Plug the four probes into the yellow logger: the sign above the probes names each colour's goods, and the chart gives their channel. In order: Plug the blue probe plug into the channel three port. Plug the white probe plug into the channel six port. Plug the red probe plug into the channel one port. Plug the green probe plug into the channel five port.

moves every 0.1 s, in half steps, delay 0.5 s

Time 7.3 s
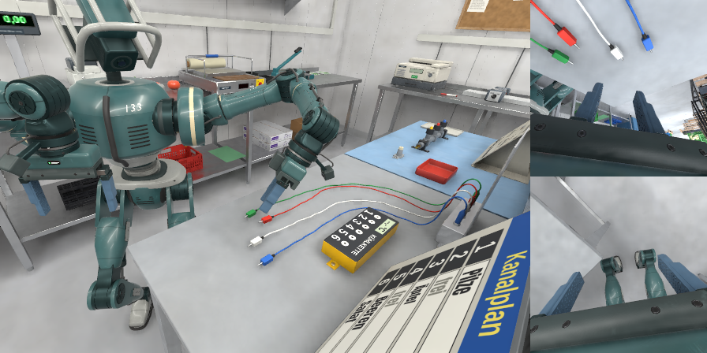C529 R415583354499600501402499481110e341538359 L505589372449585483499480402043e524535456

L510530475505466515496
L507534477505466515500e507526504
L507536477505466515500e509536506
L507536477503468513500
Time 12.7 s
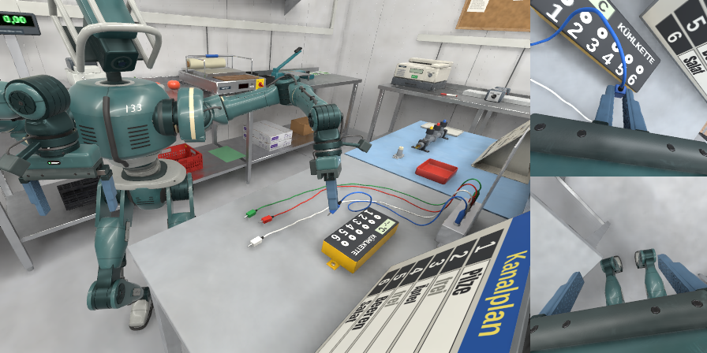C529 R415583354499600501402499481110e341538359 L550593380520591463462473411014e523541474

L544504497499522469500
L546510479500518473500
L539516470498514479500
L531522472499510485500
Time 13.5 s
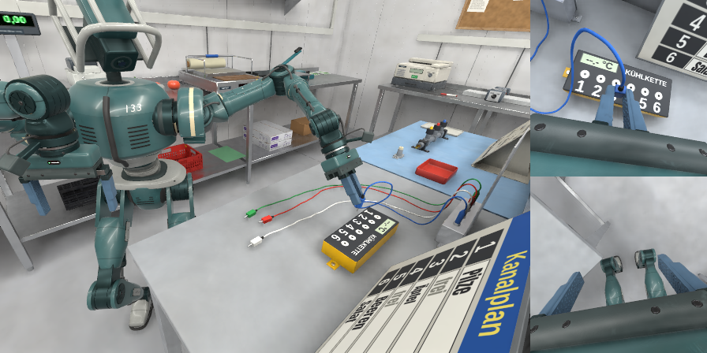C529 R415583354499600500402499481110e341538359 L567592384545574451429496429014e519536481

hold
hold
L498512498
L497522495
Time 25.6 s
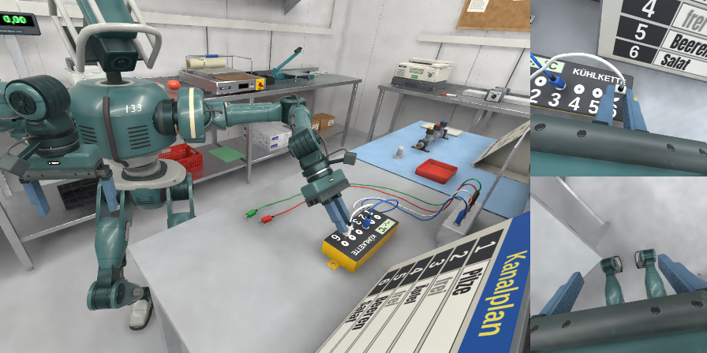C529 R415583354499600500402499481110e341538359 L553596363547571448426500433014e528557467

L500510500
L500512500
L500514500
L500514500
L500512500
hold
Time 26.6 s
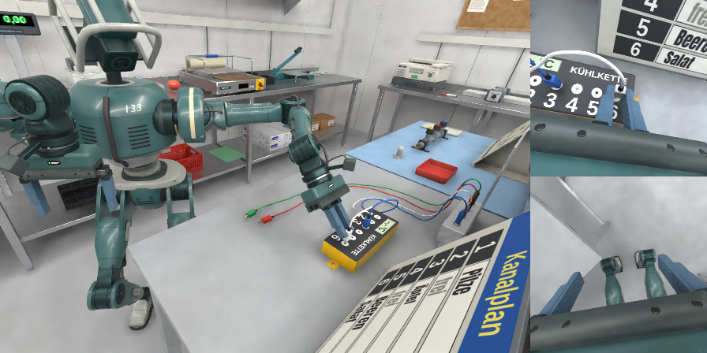C529 R415583354499600500402499481110e341538359 L553599363547571447426499433014e528557467

L500524498
L500530498
L500532498
hold
L500524498
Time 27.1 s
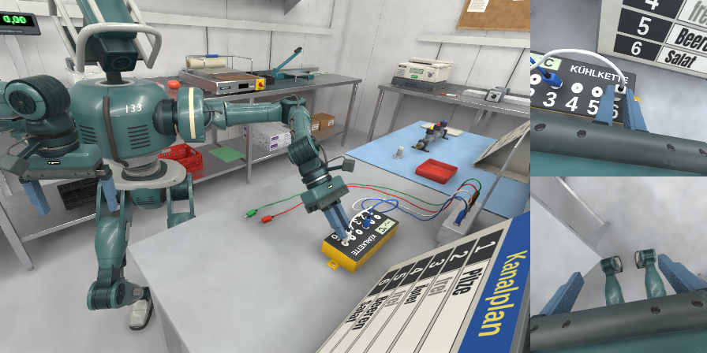C529 R415583354499600500402499481110e341538359 L553600363547571447426500433014e528557467

L500508498
L500498498
L500496498
hold
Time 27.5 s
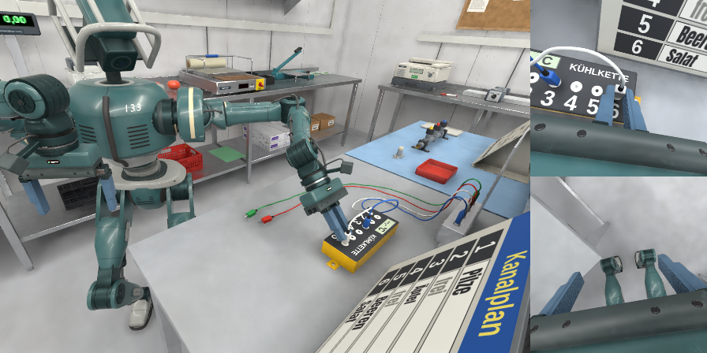C529 R415583355499600500402499481110e341538359 L553603363548570447426500433014e528557467

hold
hold
L500496498500500498510
L500496498500500498509
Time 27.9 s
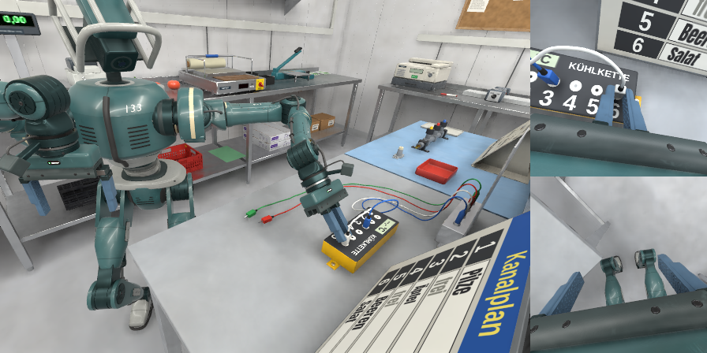C529 R415583354499600501402499481110e341538359 L553603363547571447426500433014e528557467

hold
L500500502
L497498503500500502500
L484484517499498506500
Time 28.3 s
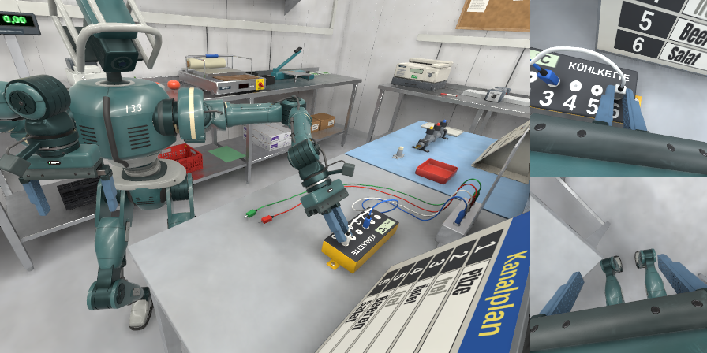C529 R415583354499600501402499481110e341538359 L553603363547571448426500433014e528558467

L470466532500492510500
L460456542502486517500
L456460543503484525503
L462474535503482531500
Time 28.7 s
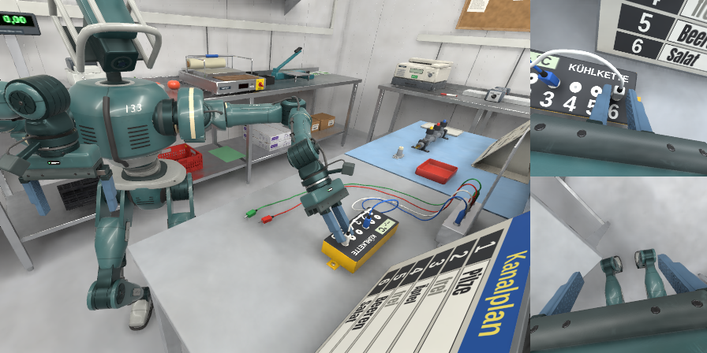C529 R415583354499600500402499481110e341538359 L553602363547571448426500433023e528558467

L470486526503480531500
L476494517503478531500
L476498515503478531500
L479500514503478533500
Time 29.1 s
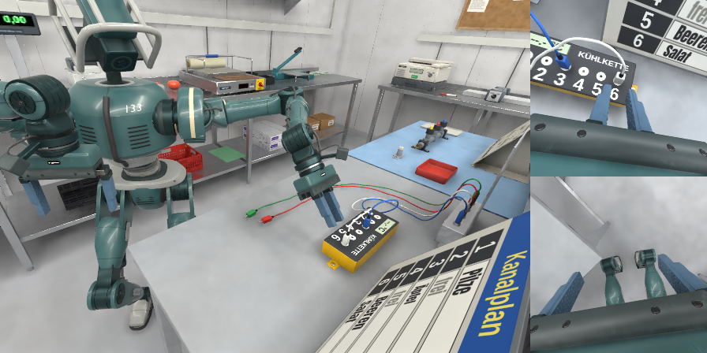C529 R415583354499600501402499481110e341538359 L547595370544576452431494428023e527551471

L479502512503478533503
L479502512503480531500
L479502512503480531500
L481502512503480531500
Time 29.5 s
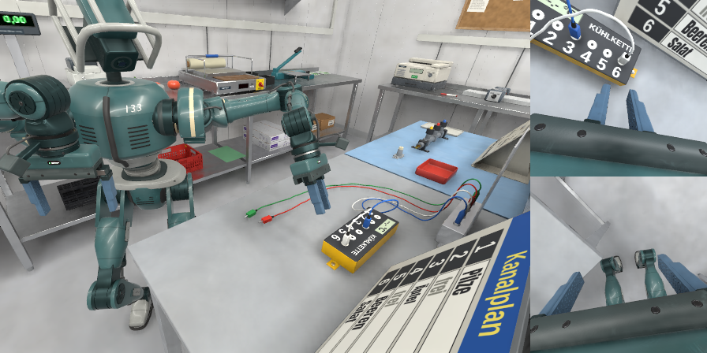C529 R415583354499600501402499481110e341538359 L541592375532585459446481418026e526548473

L479504512503478531500
L479506514503478531500
L479506514503478531503
L479506514503480531500
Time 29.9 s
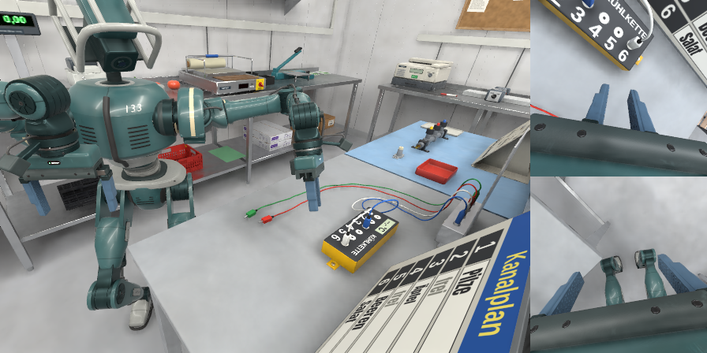C529 R415583354499600501402499481110e341538359 L536592378517592465464473411029e526550472

L479508514503480531504
L476510515503478533500
L476510515503478531500
L476512515503478531500
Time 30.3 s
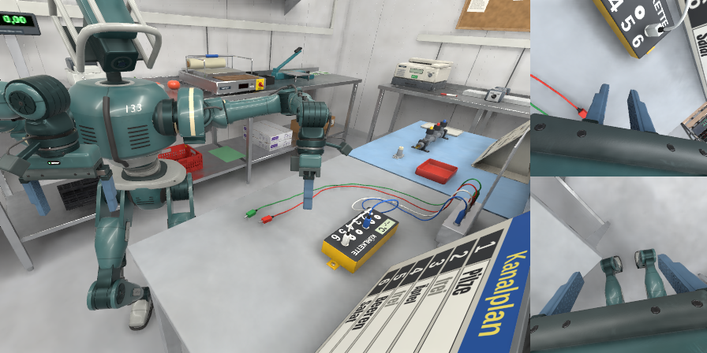C529 R415583354499600501402499481110e341538359 L532593380501595468486469406029e526550472

L474514515503480531500
L474518517503480531500
L474520517501478531500
L471522518501478531500
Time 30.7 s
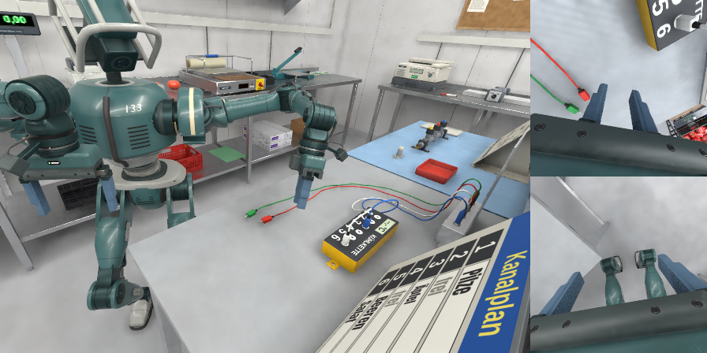C529 R415583354499600501402499481110e341538359 L527595383484594469508470405034e525548474

L471522518503480531500
L471524518503480531500
L469526518503480531500
L471524518501480531500
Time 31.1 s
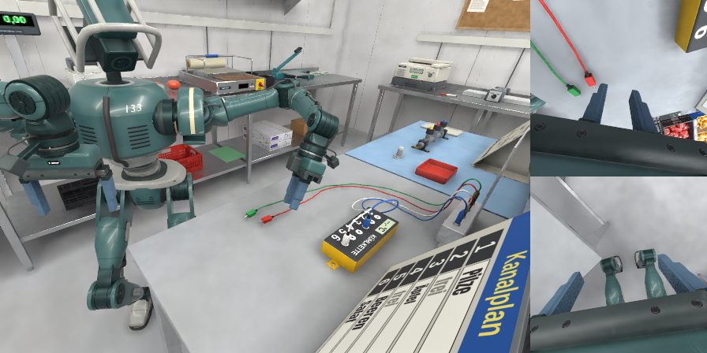C529 R415583354499600501402499481110e341538359 L521598387467589468529477407034e524546477

L474520515502482529500
L481516512504486521500
L488512510503490515500
L493506505
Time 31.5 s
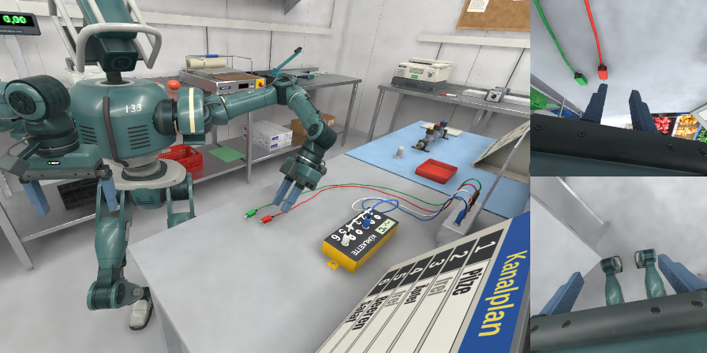C529 R415583354499600501402499481110e341538359 L515603391453580463547488413034e522544481

hold
hold
hold
L495512497
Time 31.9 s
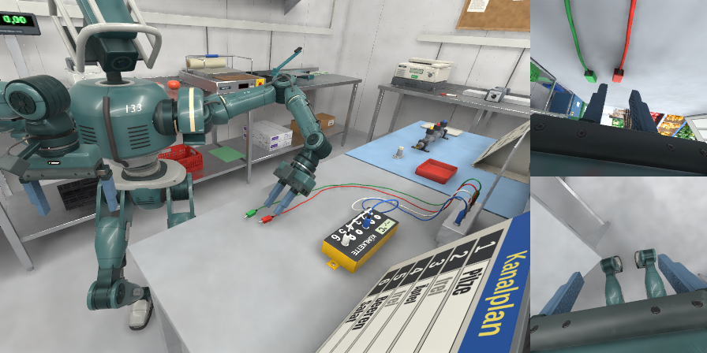C529 R415583354499600501402499481110e341538359 L511607393444572459559499419034e520543484

L490522492
L491526494500502500500
L497524497500502500497
L498522500
L498518500
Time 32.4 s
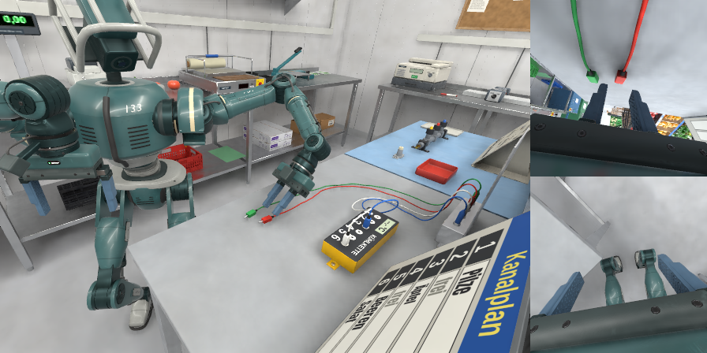C529 R415583354499600501402499481110e341538359 L510607394443571458560500420034e520543485

L500510500
hold
hold
L502504500500500500469
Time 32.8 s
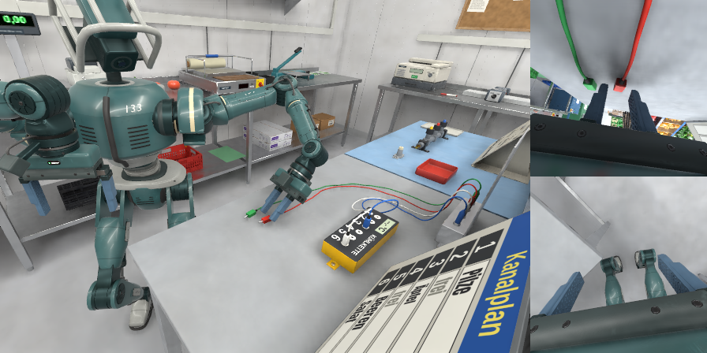C529 R415583354499600501402499481110e341538359 L508612393443571458559500419031e521545483

hold
hold
L503504497
hold
hold
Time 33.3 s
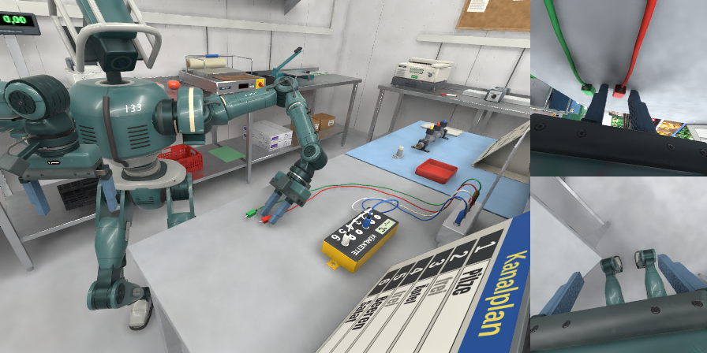C529 R415583354499600500402499481110e341538359 L508614393442570458559500419031e522545482

L502500498498500498500
L515482499498504491500
L526460502500510484500
L538446504499516475500
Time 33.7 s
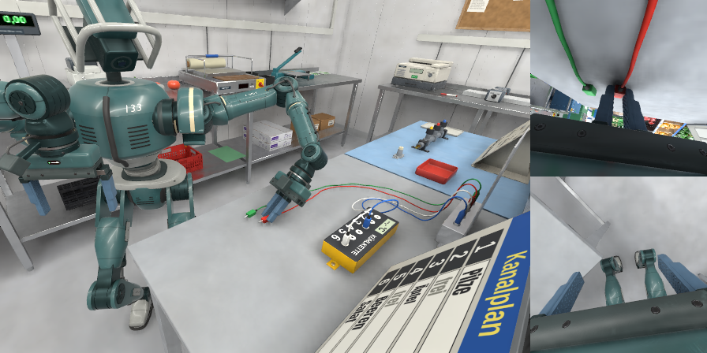C529 R415583354499600500402499481110e341538359 L508614393442570459559501419014e522545482

L544450504498518471500
L548460504497520469500
L548470504497522469500
L546478504497522469500
L546484504497520469500
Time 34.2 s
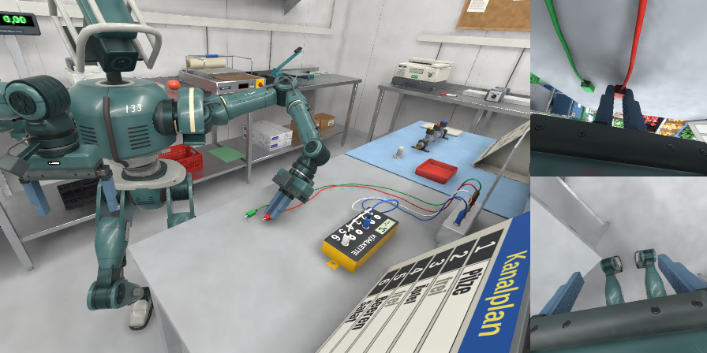C529 R415583354499600501402499481110e341538359 L512609393446575461554495416014e521543483

L546488506497520469500
L546490504497522469500
L546492504497522469500
L544494504497520469500
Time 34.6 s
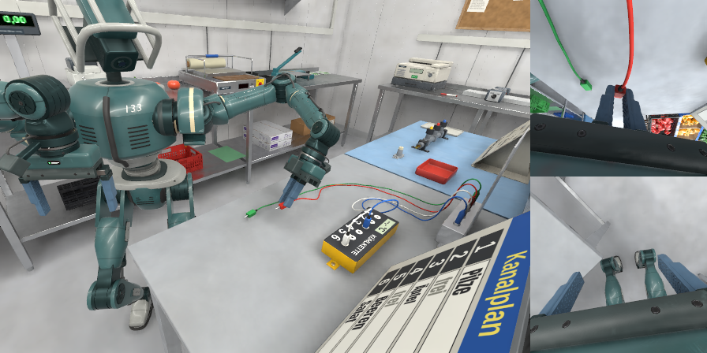C529 R415583354499600500402499481110e341538359 L521601394457583465541484410014e521542483

L546494506497520469500
L546494504497520469500
L546494504497520469500
L546492504499520469500
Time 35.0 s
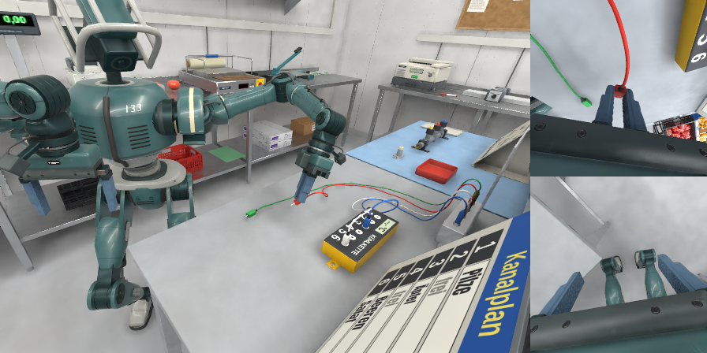C529 R415583354499600500402499481110e341538359 L531598395472591469521474406014e521542483

L546492504497522467500
L546494504497522467500
L544494506497520469500
L546492506497520469500
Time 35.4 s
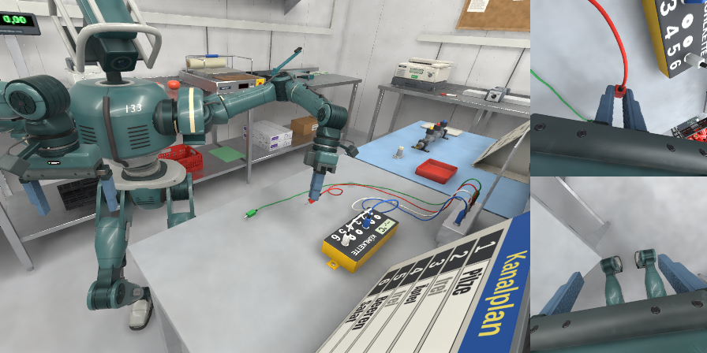C529 R415583354499600501402499481110e341538359 L540597396489595469500469405014e520541483

L546492506497520469500
L546494504497522469500
L546494504497522469500
L546494504497520469500
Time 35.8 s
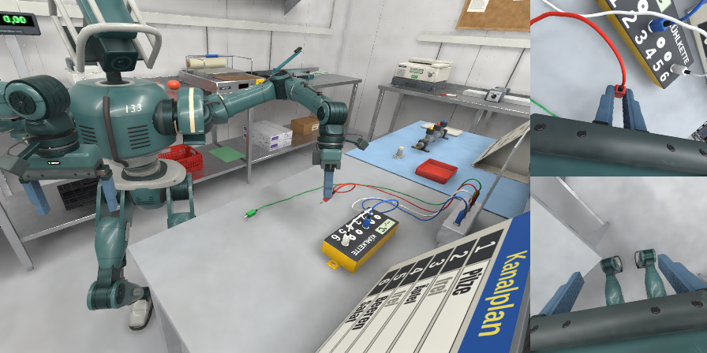C529 R415583354499600501402499481110e341538359 L550596396506594468478470407014e519540484

L547496502497520469500
L548496498497520467500
L548498494497520467500
L550500488497520469500
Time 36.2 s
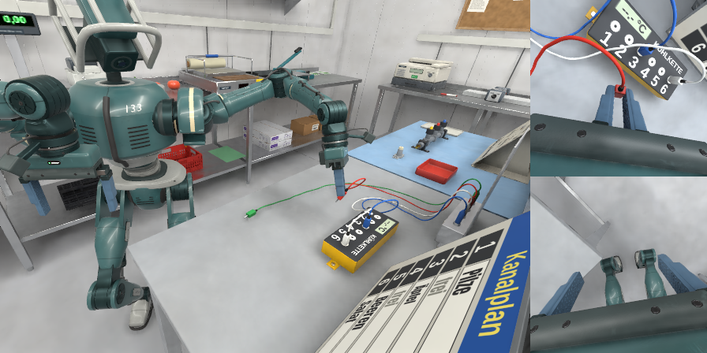C529 R415583354499600501402499481110e341538359 L560594397522590463458475413014e518539487

L550508478498518473500
L548514468499516477500
L536520469500512484500
L524520477498506489500
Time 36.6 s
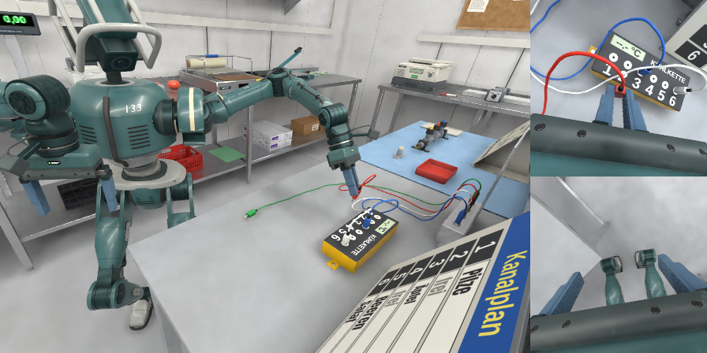C529 R415583354499600501402499481110e341538359 L570593398536583457440485421014e517539489

L511514488499502494500
hold
hold
hold
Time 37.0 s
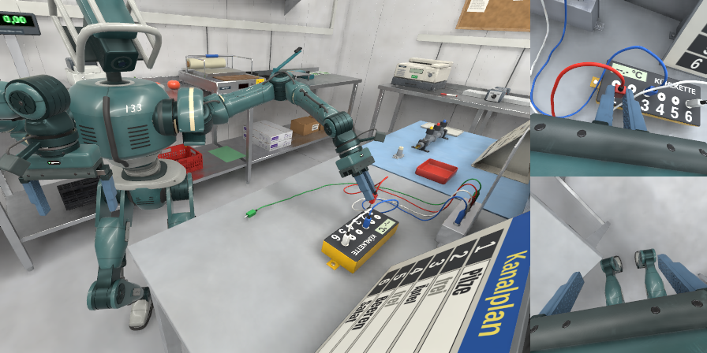C529 R415583354499600500402499481110e341538359 L580595393545574450428497430014e519542486

hold
hold
hold
hold
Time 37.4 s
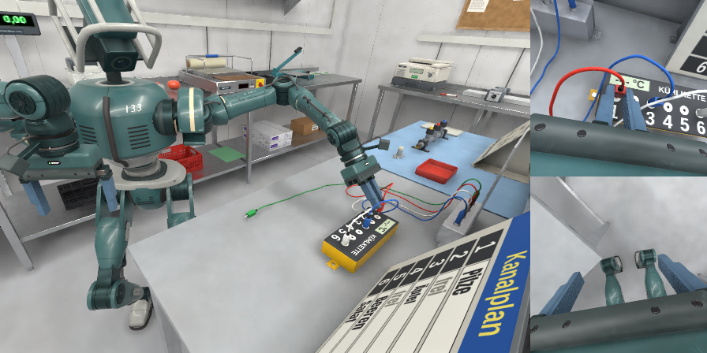C529 R415583354499600501402499481110e341538359 L583598390548571448426501433014e521544483

hold
hold
L500502498
L500508498
L500512498
L500514500
L500512500
L500508500
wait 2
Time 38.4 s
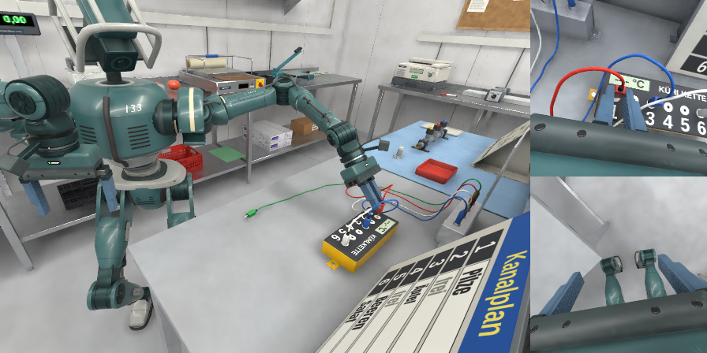C529 R415583354499600501402499481110e341538359 L583599390548571448426500433014e521544483

L500514500
L500524500
L500530500
L502530500
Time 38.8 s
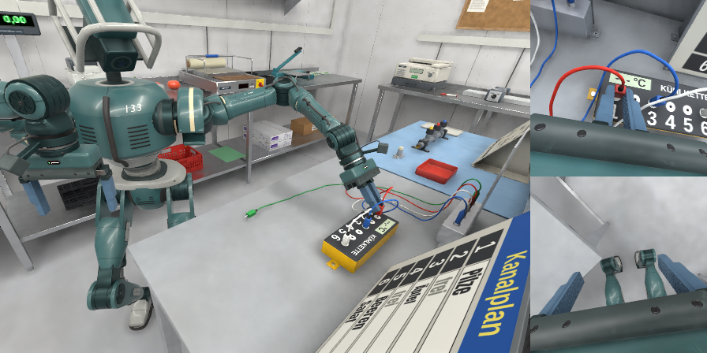C529 R415583354499600500402499481110e341538359 L583600390548571448426500433014e521545483

L502530500
L502526500
L500508500
L500498500503500503500
L500494500
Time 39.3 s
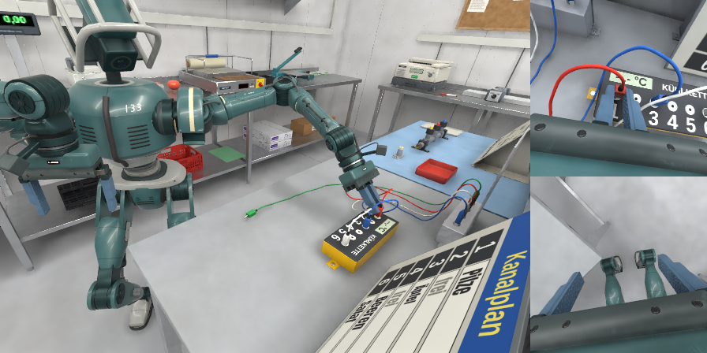C529 R415583355499600500402499481110e341538359 L583601390549570447426500433014e522545483

hold
hold
hold
L500494500500500500510
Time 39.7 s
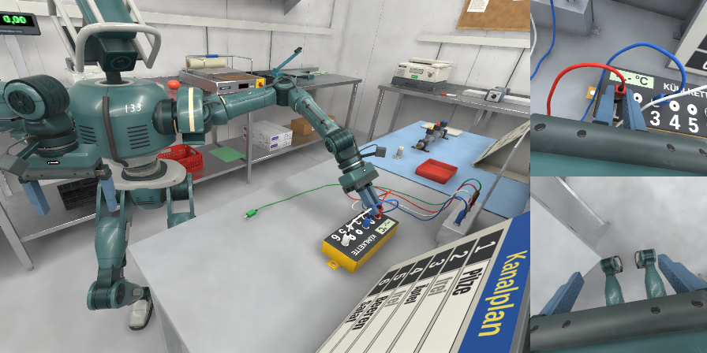C529 R415583354499600500402499481110e341538359 L583603390548570447426500433014e522545483

L500494500500500500509
hold
hold
hold
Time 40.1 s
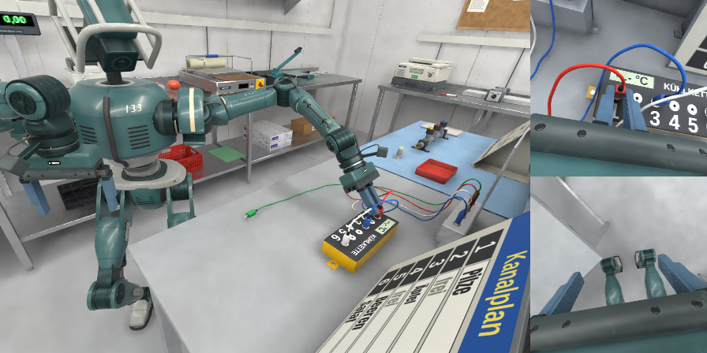C529 R415583354499600501402499481110e341538359 L583603390547571448426500433014e522545482

hold
L497500503
L486484517499496504500
L470468532500492510500
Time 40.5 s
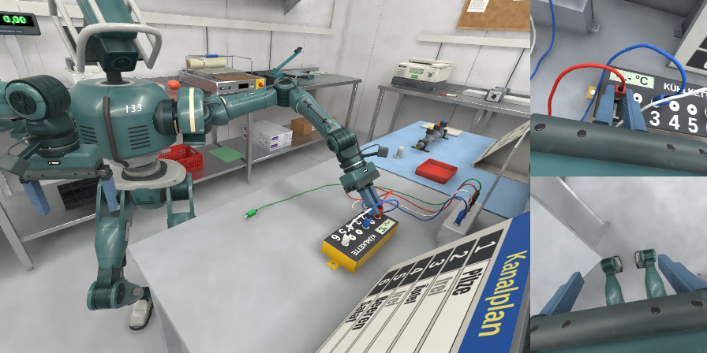C529 R415583354499600501402499481110e341538359 L583602389547571448426500433018e522545482

L455458539500486518500
L447460537498482526503
L449474526500480529500
L454486514499478531500
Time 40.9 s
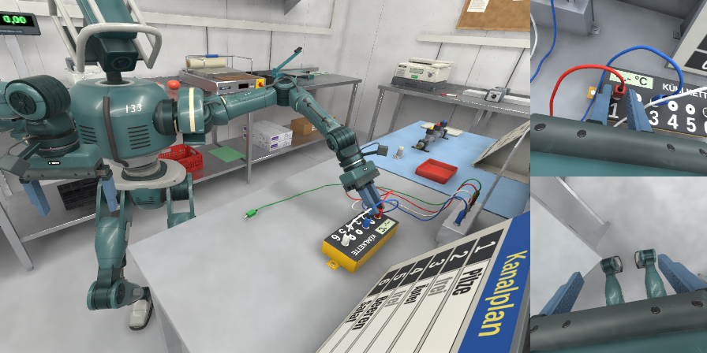C529 R415583354499600501402499481110e341538359 L582600391547571448427499432023e521544484

L453496508501476533500
L456498505499478531500
L457500501499478531500
L459502501499478531503
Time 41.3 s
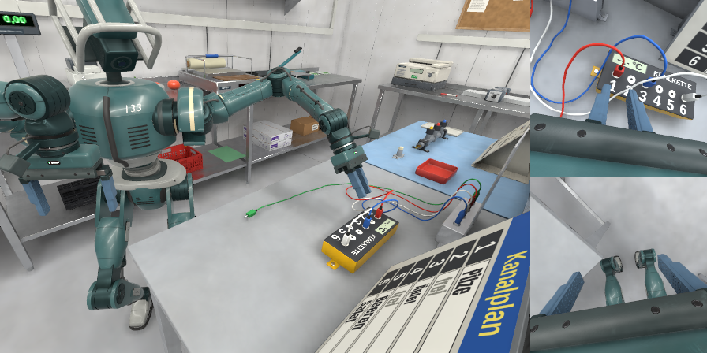C529 R415583354499600501402499481110e341538359 L573593398542577452435489425026e516538489

L459502499499478531500
L459502499499478531500
L459502499499478531500
L459504501499478531500
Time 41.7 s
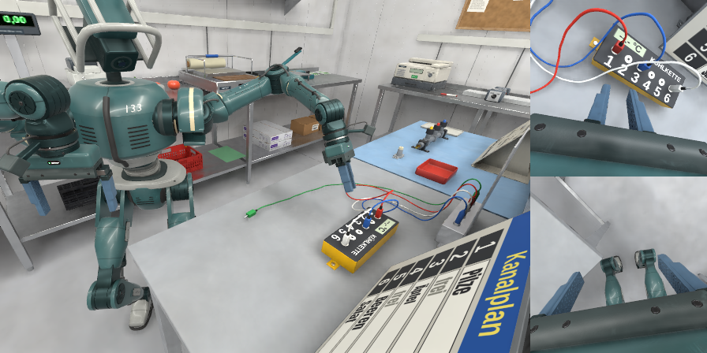C529 R415583354499600501402499481110e341538359 L564592400532585458452477416026e515536490

L459504501499478531500
L457504501499478531503
L455504500499478531500
L455506500499478531500
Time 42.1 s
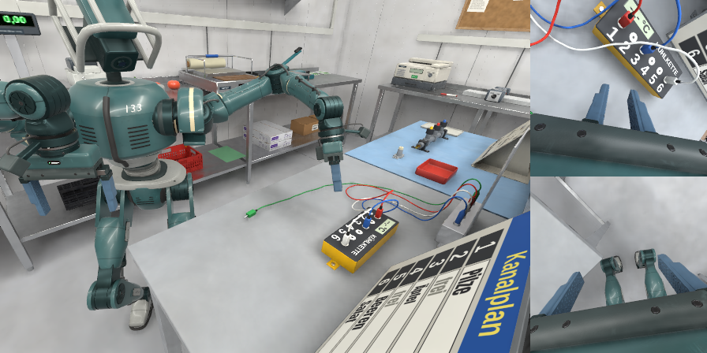C529 R415583354499600501402499481110e341538359 L554592400517591463476467409029e515536489

L455508500499478531500
L453508500499478531500
L453510500499478531500
L451512499499478531500
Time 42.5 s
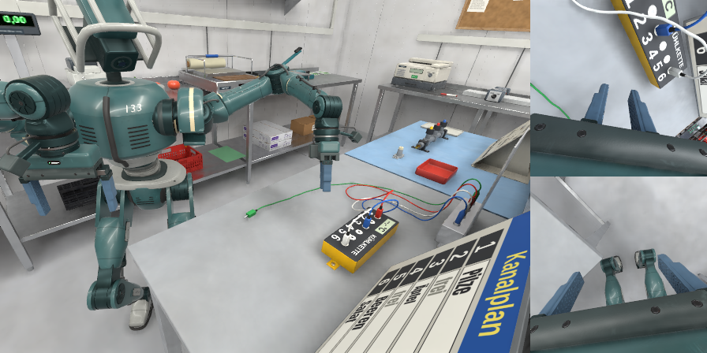C529 R415583354499600501402499481110e341538359 L546593400504593464496464407032e515536489

L449514499499478531500
L447514501499478531503
L447516501499478531500
L444520502499478531500
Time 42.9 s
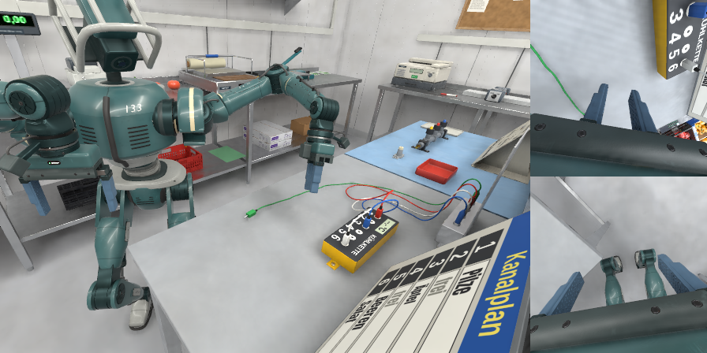C529 R415583354499600501402499481110e341538359 L535595400487592463522466409032e515536490

L442522502499478531500
L440522501499478531500
L441522499499478531500
L441524499499478531500
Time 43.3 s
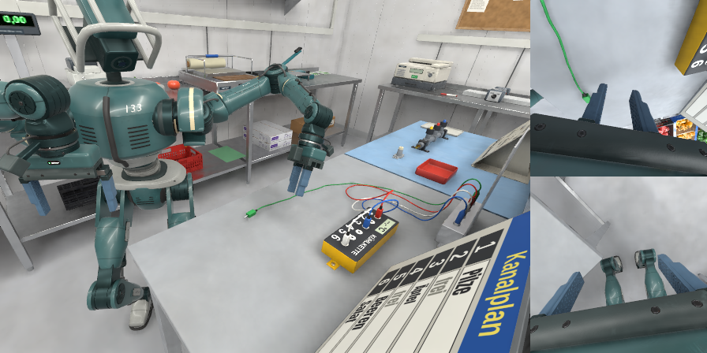C529 R415583354499600501402499481110e341538359 L525597400475588460542472413035e514536492

L445522500500478529500
L449520501501480525500
L459516501500486520500
L473512500499490514500
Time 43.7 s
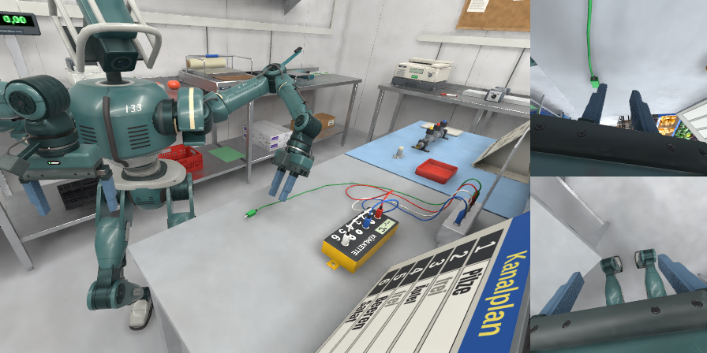C529 R415583354499600501402499481110e341538359 L513602400463581454560483422035e512536494

L488504499
L496500501
hold
hold
